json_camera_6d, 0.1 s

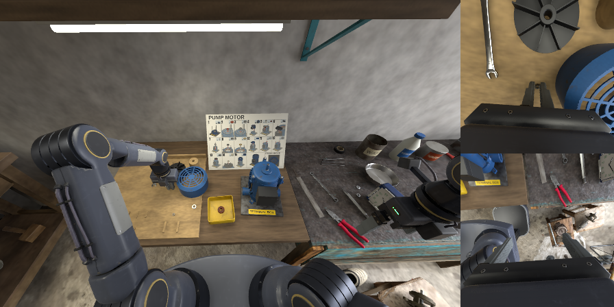R 373 181 384, 0 69 73, 100 -2 2, 104. L -296 167 794, 0 69 72, 100 -3 2, 11. Base. Camera 1575, 0 -69 -73
{"right": {"position": [0.373, 0.181, 0.384], "rotation": [-0.031, -0.726, 0.687, 1.000, -0.024, 0.019], "gripper": 0.104}, "left": {"position": [-0.296, 0.167, 0.794], "rotation": [-0.035, -0.724, 0.689, 0.999, -0.026, 0.024], "gripper": 0.011}, "base": [0.000, 0.000, 0.000]}

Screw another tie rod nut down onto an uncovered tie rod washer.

{"right": {"position": [0.373, 0.181, 0.384], "rotation": [-0.031, -0.726, 0.687, 1.000, -0.024, 0.020], "gripper": 0.104}, "left": {"position": [-0.297, 0.168, 0.796], "rotation": [-0.035, -0.724, 0.689, 0.999, -0.025, 0.024], "gripper": 0.007}, "base": [0.000, 0.000, 0.000]}
